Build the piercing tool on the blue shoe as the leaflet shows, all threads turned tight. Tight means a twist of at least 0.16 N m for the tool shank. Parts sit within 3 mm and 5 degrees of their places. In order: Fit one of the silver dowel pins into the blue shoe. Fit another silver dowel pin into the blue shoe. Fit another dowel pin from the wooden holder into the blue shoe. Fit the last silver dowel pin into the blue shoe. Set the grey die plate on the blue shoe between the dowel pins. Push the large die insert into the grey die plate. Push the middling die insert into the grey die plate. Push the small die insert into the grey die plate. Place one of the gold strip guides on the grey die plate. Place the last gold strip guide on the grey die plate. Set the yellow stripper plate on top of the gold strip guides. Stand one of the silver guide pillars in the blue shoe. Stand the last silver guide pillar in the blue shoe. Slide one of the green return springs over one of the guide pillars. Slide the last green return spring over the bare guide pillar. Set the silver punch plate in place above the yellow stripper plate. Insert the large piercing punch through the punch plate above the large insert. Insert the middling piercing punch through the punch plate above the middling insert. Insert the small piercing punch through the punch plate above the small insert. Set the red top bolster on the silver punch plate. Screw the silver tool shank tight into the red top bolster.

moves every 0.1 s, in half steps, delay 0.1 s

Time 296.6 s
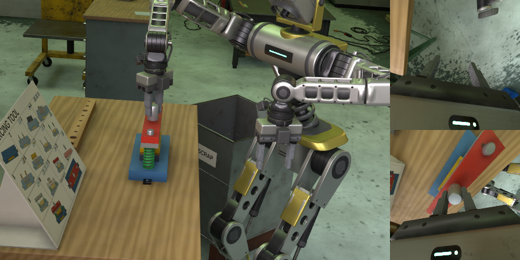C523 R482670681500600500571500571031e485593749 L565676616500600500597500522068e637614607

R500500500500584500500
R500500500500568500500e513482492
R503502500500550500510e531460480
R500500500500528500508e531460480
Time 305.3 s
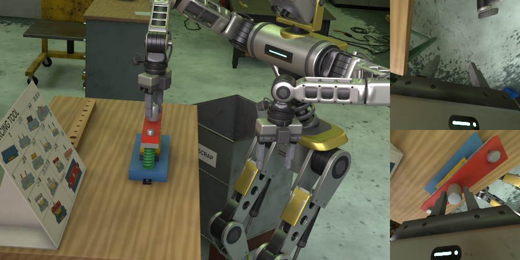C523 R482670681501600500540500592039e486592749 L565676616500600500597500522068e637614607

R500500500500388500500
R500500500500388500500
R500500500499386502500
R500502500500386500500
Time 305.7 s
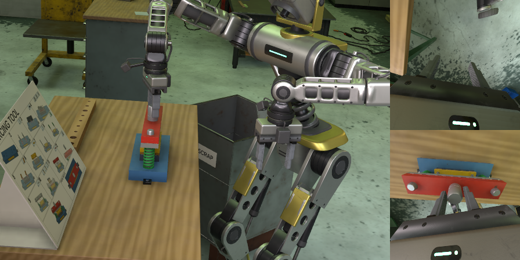C523 R482670681501600500459500591039e483597750 L565676616500600500597500522068e637614607

R500502500500386500500
R500500500500388500500e496512502
R500500500500388500500
R500498500500386500500
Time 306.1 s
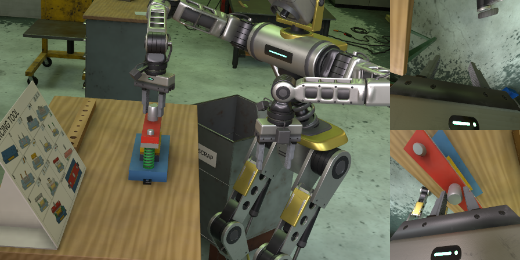C523 R482670681501600500405500532039e481601751 L565676616500600500597500522068e637615607

R500500500500386500500
R500502500500386500500
R500500500500390500500e497508500
R500500500500398500500
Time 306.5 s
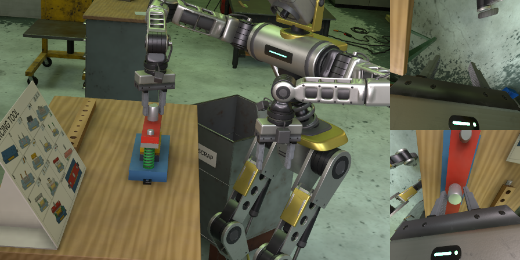C523 R482670681500600500413500451039e480604752 L565676616500600500597500522068e637615607

R500500500500410500500
R500500500500428500500
R500500500500448500500
R500500500500472500500
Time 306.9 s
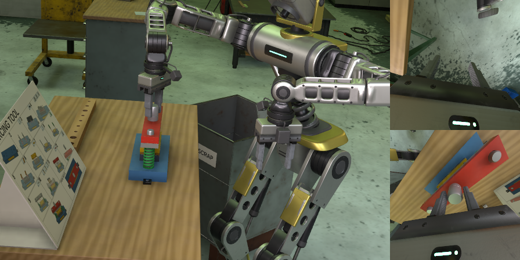C523 R482670681500600500455500411039e480606752 L565676616500600500597500522068e637615607

R500500500500490500500
hold
R500500500500500500484
hold
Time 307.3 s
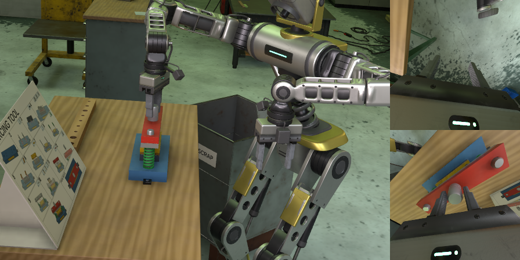C523 R482670681500600500463500407039e480607752 L565676616500600500597500522068e637615607

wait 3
R500500500500500500490
hold
hold
R500500500500520500500
R500500500500542500500
R500500500500562500500e504486498
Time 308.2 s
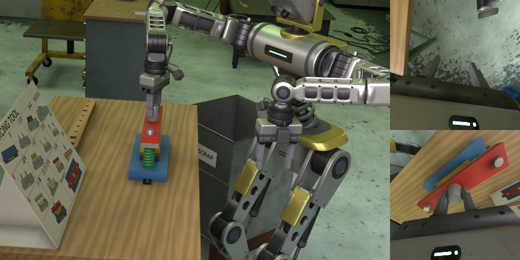C523 R482670681500600500458500409031e480607752 L565676616500600500597500522068e637615607

R500500500500578500500
R500500500500594500500
R500500500500606500500
R500500500500610500500
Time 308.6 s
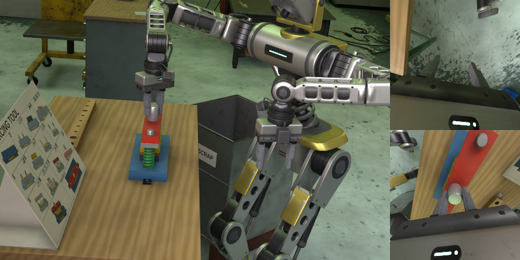C523 R482670681500600500417500444031e480604752 L565676616500600500597500522068e637615607

R500500500500612500500e506484499
R500500500500612500500
R500500500500612500500
R500500500500612500500
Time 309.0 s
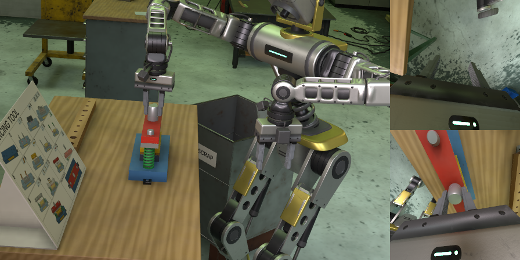C523 R482670681500600501402500522031e481602751 L565676616500600500597500522068e637615607

R500500500500614500500e508480496
R500500500500614500500
R500500500500612500500
R500500500500612500500
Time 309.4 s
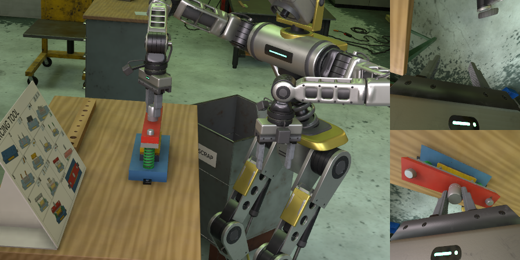C523 R482670681501600500450500587031e483598751 L565676616500600500597500522068e637614607

R500500500500612500500
R500500500500612500500e512476496
R500500500500610500500
R500500500500600500500
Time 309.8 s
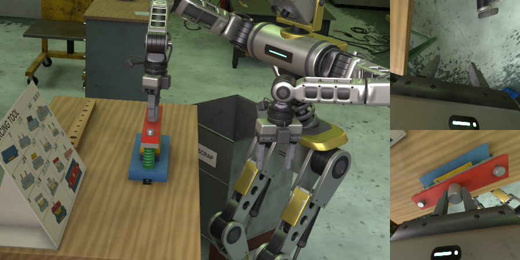C523 R482670681501600500529500596031e484594750 L565676616500600500597500522068e637615607

R500500500499586502500
R500500500499570502500
R500500500500556500500
R499500502500546500500
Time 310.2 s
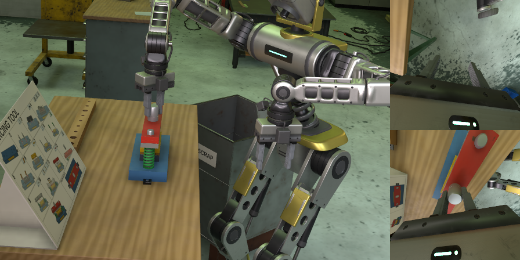C523 R482670681500600500581500559031e487591748 L565676616500600500597500522068e637615607

R500500500499538502500
R500500500500532500500
R500500500500530500500
R500500500499528502500
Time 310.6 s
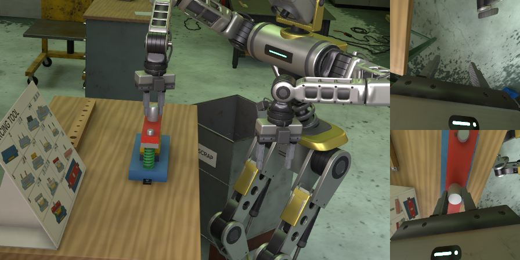C523 R482670681500600500594500534031e487589748 L565676616500600500597500522068e637615607

R500500500500526500500
R502500501500524500500
R500500500500524500500
hold
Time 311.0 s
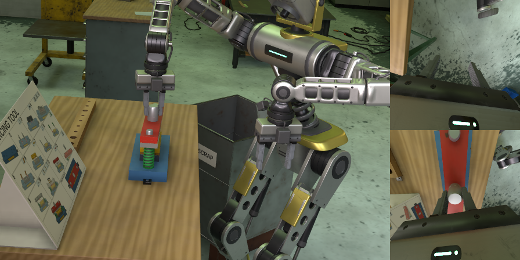C523 R482670681500600500598500519032e488588747 L565676616500600500597500522068e637615607

hold
R500500500500506500500
hold
hold
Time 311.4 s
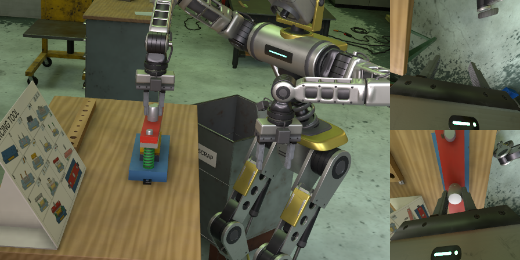C523 R481670681500600500599500513031e488588747 L565676616500600500597500522068e637615607

R502500501500504500510
R502500501500504500509
hold
hold
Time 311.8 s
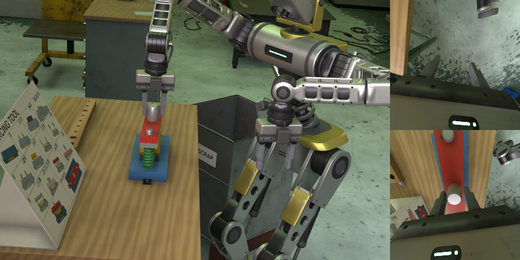C523 R482670681500600500599500512040e489588747 L565676616500600500597500522068e637615607

hold
R498490499
R500474500
R500450500
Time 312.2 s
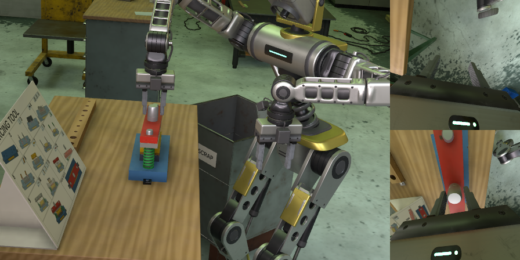C523 R482669681500600500599500511040e489588747 L565676616500600500597500522068e637615607

R502430501500500500540
R511422505
R525426513e522462521
R541438519
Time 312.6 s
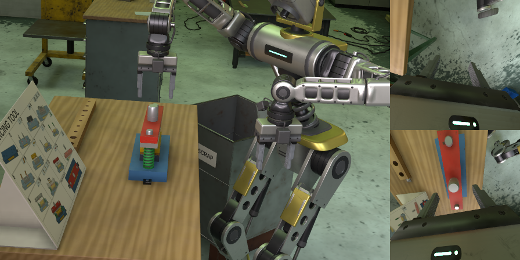C523 R483655681500600500599500511080e491583751 L565676616500600500597500522068e637615607

R551450521e526460526
R542466517e526466519
R526480511e522474511
R513492506e512488504
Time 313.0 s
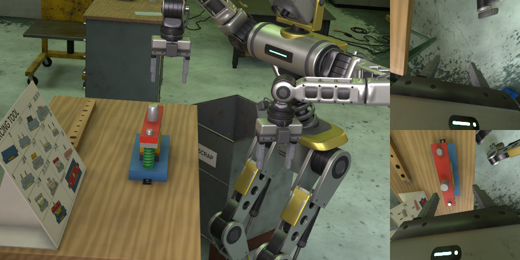C523 R492645685499600500599501511080e497574756 L565676616500600500597500522068e637614607

hold
hold
hold
hold
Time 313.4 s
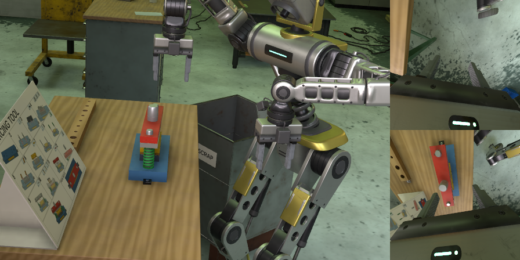C523 R493644686500600500599500511080e498573756 L565676616500600500597500522068e637615607

hold
hold
hold
hold
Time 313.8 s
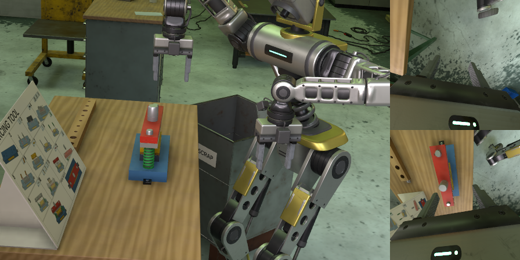C523 R493644686500600500599500511080e498573756 L565676616500600500597500522068e637615607

done
